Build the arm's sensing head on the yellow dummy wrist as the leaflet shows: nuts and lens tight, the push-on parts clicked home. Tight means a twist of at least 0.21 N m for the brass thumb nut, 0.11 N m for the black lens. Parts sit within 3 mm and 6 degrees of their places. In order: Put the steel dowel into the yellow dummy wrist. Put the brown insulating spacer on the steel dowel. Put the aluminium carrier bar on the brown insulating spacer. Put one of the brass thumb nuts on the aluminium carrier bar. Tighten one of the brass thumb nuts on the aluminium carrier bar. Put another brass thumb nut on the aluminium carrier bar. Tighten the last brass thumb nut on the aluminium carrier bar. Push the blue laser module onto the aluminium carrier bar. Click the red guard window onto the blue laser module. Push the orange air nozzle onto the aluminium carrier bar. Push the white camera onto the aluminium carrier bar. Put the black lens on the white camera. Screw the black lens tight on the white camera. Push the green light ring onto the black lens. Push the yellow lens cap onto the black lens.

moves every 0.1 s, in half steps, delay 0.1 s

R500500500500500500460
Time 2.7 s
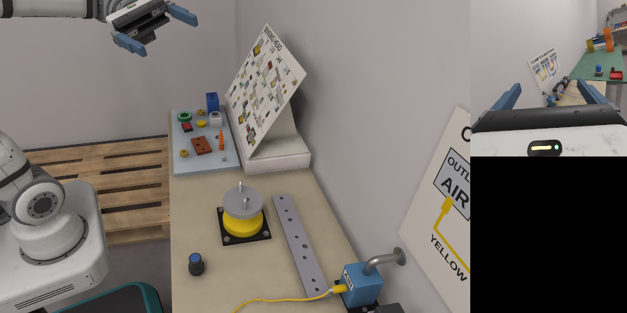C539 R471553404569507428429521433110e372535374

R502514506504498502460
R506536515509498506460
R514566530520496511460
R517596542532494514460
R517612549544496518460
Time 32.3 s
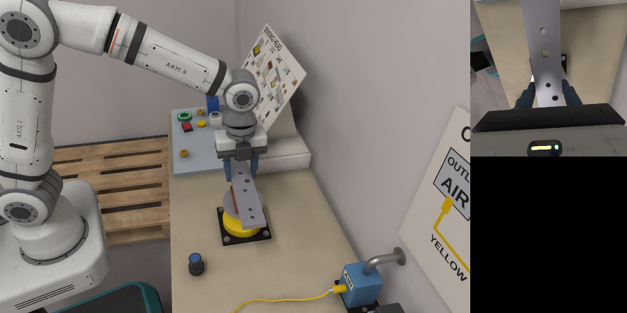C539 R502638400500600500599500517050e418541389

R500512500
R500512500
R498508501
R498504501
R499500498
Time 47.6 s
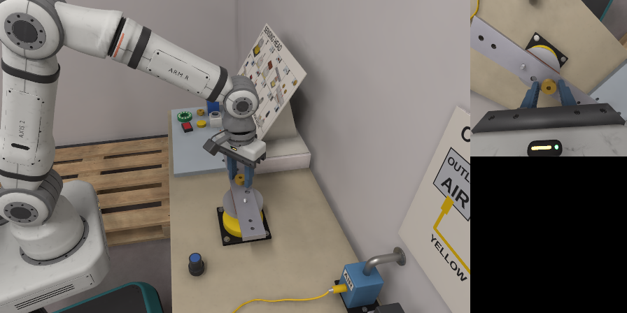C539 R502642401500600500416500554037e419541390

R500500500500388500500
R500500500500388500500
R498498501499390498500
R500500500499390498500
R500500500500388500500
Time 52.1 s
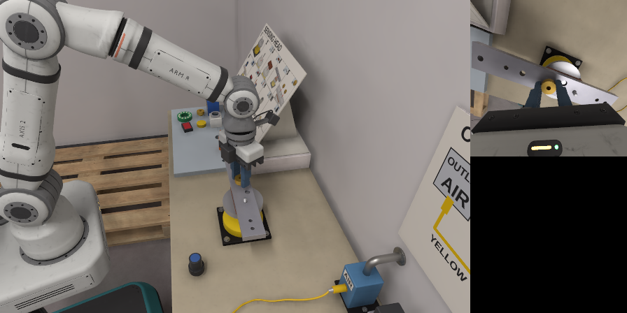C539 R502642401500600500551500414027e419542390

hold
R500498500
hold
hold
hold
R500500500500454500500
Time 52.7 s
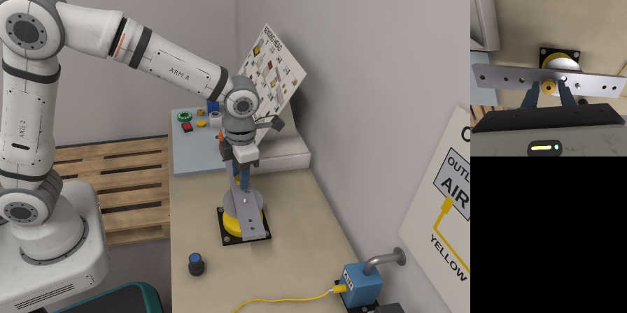C539 R502642401500600500534500406037e419542390

R500500500500408500500
R500500500500390500500
R500500500500390500500
R499500498500390500500
R499500498500388500500
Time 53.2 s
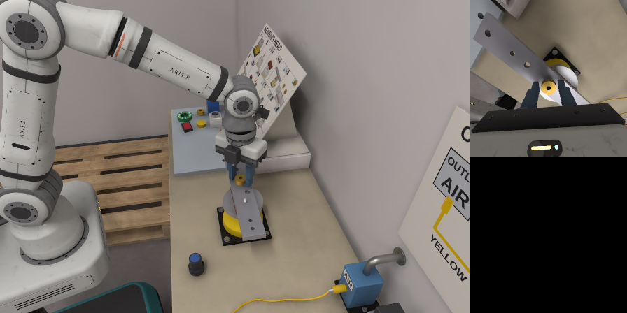C539 R502642401500600500593500464037e419542390

R500500500500388500500
R500500500500388500500
R500500500500390500500
R500498500500390500500
R500498500500388500500
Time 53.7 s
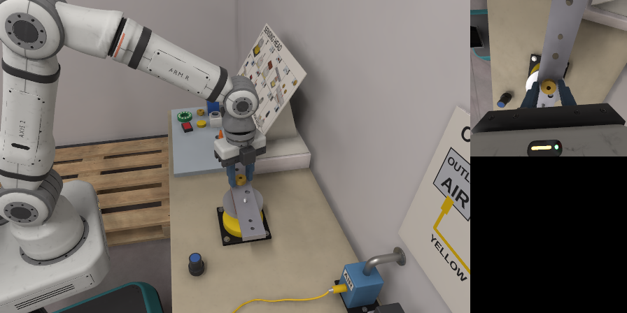C539 R502642401500600500584500554037e419542390

R500500500500388500500
R500500500500390500500
R500500500500390500500
R500500500500388500500
R500500500498388501500
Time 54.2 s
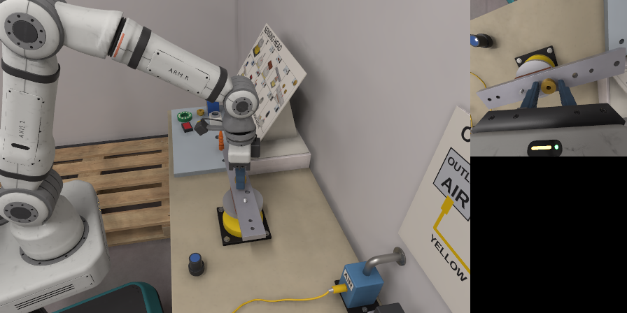C539 R502642401500600500484500599037e419542390

R500500500498390501500
R500500500500390500500
R499500498500390500500
R499500498500388500500
R500500500500388500500
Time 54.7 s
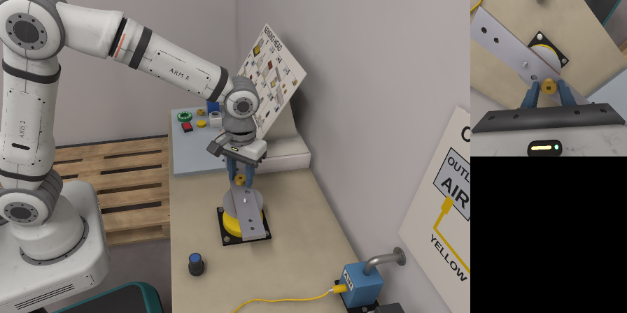C539 R502642401500600500407500536037e419542390

R500500500500390500500
R500498500500390500500
R500498500500388500500
R500500500500388500500
R500500500502390499500
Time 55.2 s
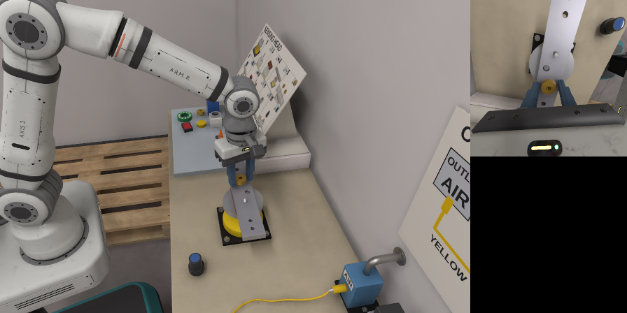C539 R502642401500600500416500445037e419542390

R498500501502390499500
R500500500500396500500
R500500500500434500500
hold
hold
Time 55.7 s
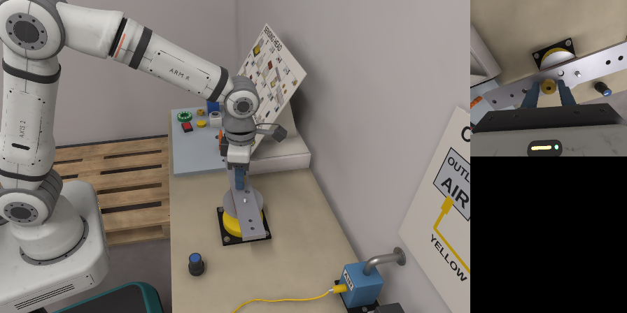C539 R502642401500600500492500400037e419542390

R500498500500500500464
R500500500
hold
hold
R500500500500508500500
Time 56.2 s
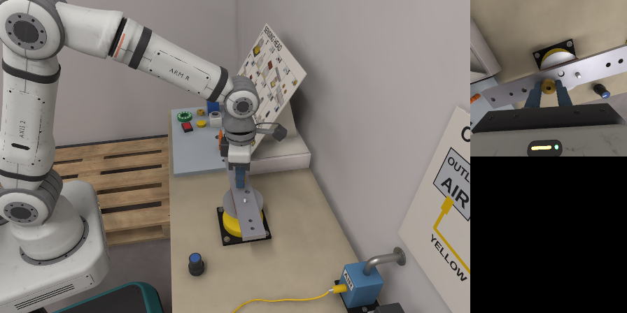C539 R502642401500600500493500400027e419542390

R500502500500548500500
R500502500500588500500
R500502500500606500500
R500502500500612500500
R500502500500612500500
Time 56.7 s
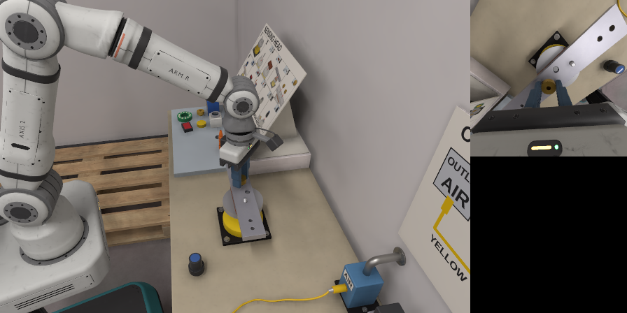C539 R502642401500600500442500419027e419542390

R500502500500612500500
R500502500500612500500
R500502500500612500500
R500502500500612500500
R500502500500612500500
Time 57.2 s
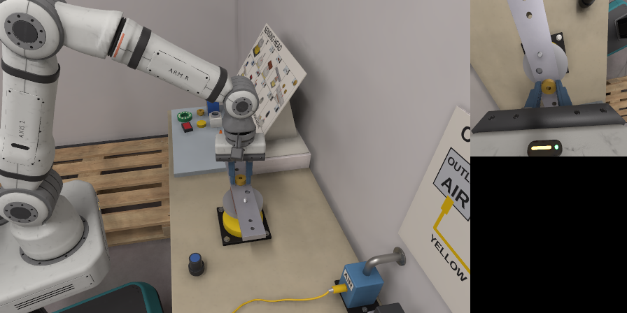C539 R502642401500600500400500510027e419542390

R500502500500612500500
R500502500500612500500
R500502500501612502500
R500502500501612502500
R500502500500612500500
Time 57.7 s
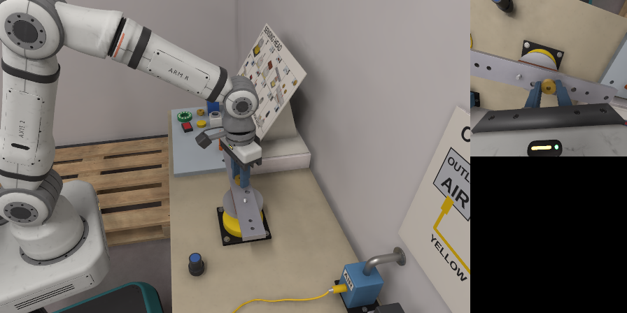C539 R502642401500600500459500591027e419542390

R500502500500612500500
R500502500500612500500
R500502500500612500500
R500502500500612500500
R500502500500612500500
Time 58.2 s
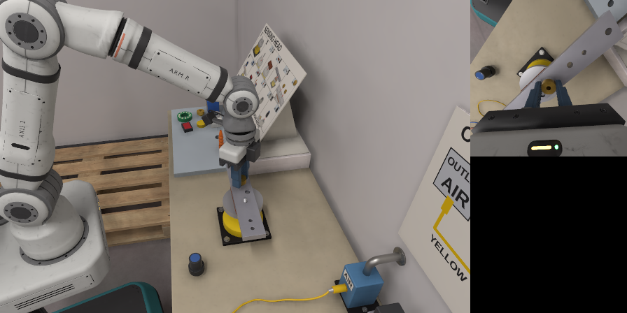C539 R502642401500600500559500581027e419542390

R500502500500610500500
R500502500500610500500
R500502500500612500500
R500502500500612500500
R500502500500612500500
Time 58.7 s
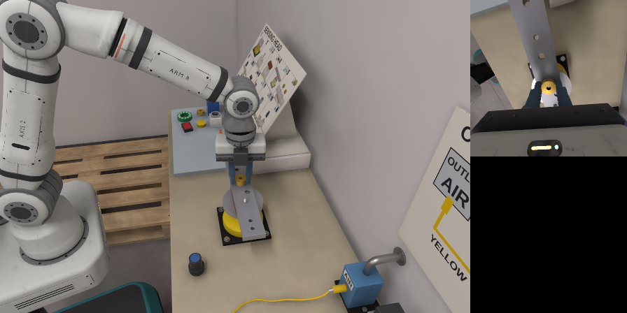C539 R502642401500600500598500480027e419542390

R500502500500612500500
R500502500500612500500
R500502500500604500510
R500500500500566500500
hold
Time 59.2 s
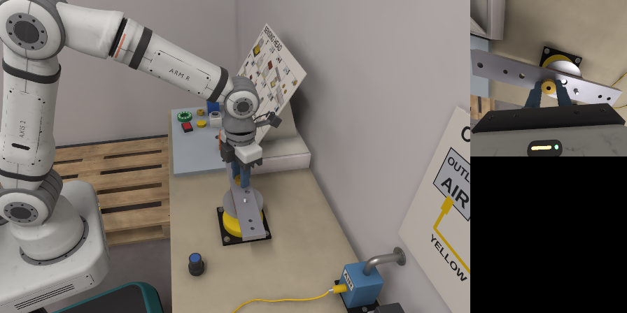C539 R502643401500600500538500407035e420542390

hold
hold
hold
R500500500500454500500
R500500500500408500500
R500500500500390500500
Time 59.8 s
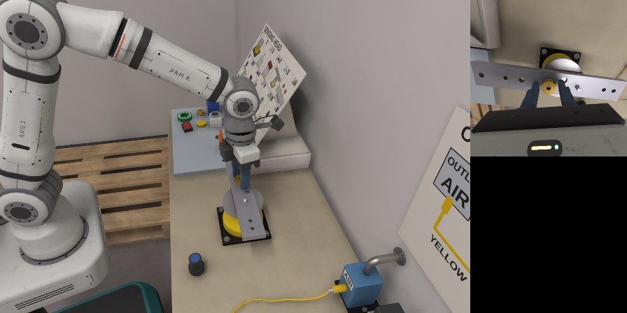C539 R502642401500600500555500416037e420542390

R499498498500390500500
R499500498500388500500
R500500500500388500500
R500500500500390500500
R500500500500390500500
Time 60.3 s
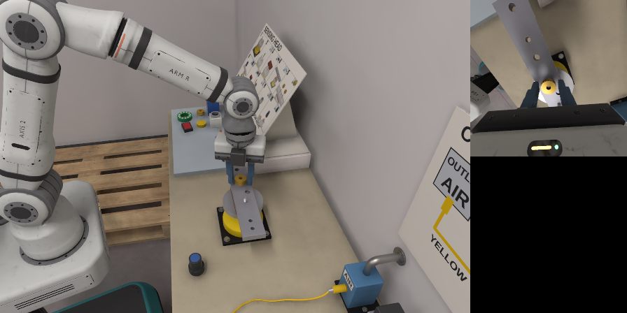C539 R502642401500600500600500505037e419542390

R500500500500388500500
R500500500500388500500
R500500500500390500500
R500498500500390500500
R500498500500388500500
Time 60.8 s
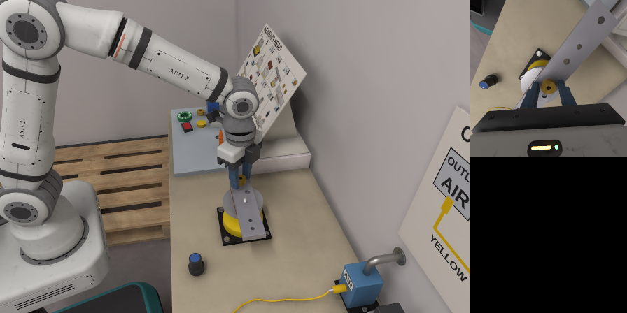C539 R502643401500600500554500584037e419542390

R500500500500388500500
R500500500500390500500
R500500500500390500500
R499500498500388500500
R499500498500388500500
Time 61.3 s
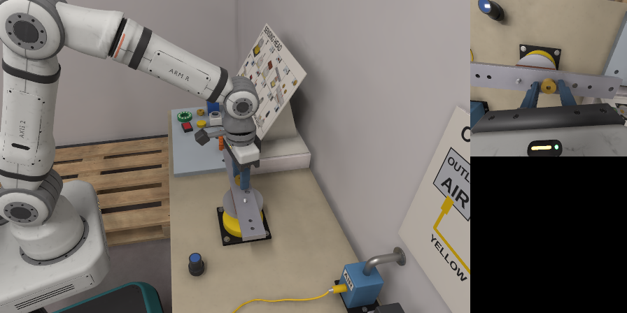C539 R502642401500600500455500589037e419542390

R500500500500390500500
R500500500499390498500
R500500500499388498500
R498498501500388500500
R500500500500390500500
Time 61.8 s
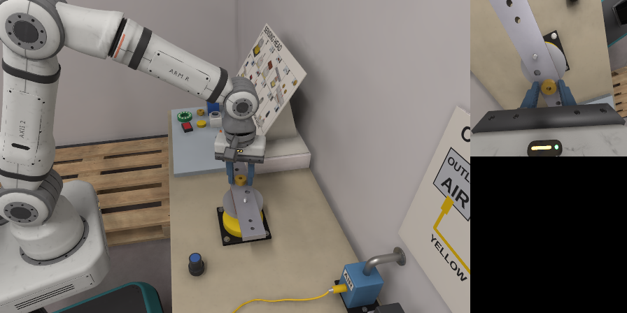C539 R502642401500600500400500505037e419542390

R500500500500390500500
R500500500500390500500
R500500500500388500500
R500500500499388498500
R500498500499396498500
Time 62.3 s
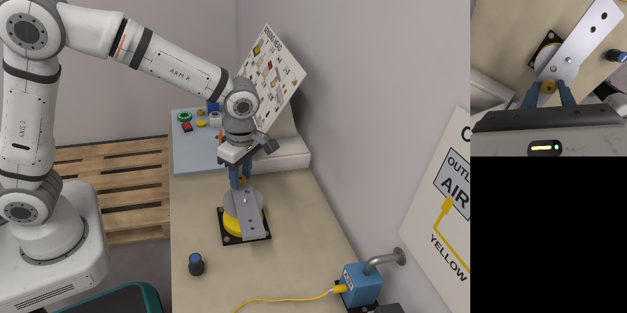C539 R502643401500600500446500416037e420542390

R500498500500436500500
R500500500
R500500500500496500500
R500500500500500500463
hold
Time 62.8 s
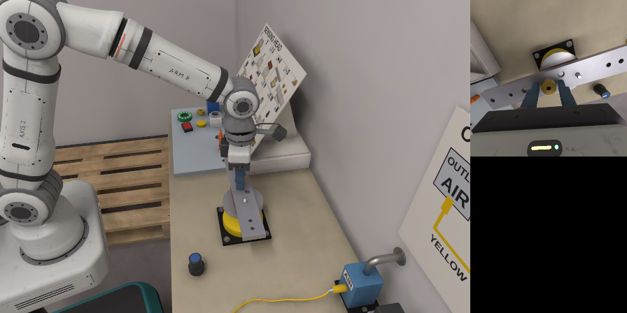C539 R502642401500600500493500400037e419542390

hold
hold
hold
hold
R498500501500508500500
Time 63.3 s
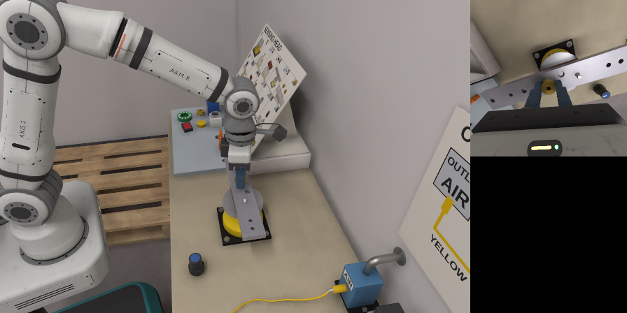C539 R502642401500600500492500400027e420542390

R498500501500546500500
R498500501500588500500
R498502501500608500500
R498502501500612500500
R498500501500612500500
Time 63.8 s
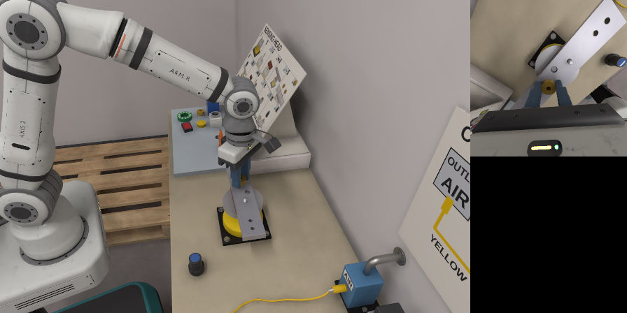C539 R502643401500600500434500425027e420542390

R498500501500612500500
R498500501500612500500
R498500501500612500500
R501500502500612500500
R501500502500612500500
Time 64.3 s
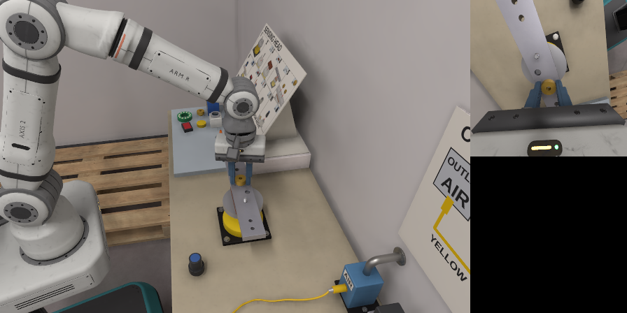C539 R502643401500600500405500530027e420542390

R501500502500612500500
R501500502500612500500
R501500502500612500500
R501502502500612500500
R501502502500610500500
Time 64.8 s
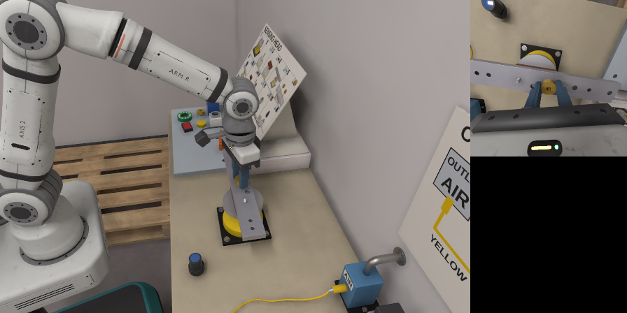C539 R502643401500600500469500595027e419542390

R502502499500610500500
R502502499500612500500
R502502499500612500500
R502500499500612500500
R502500499500610500500
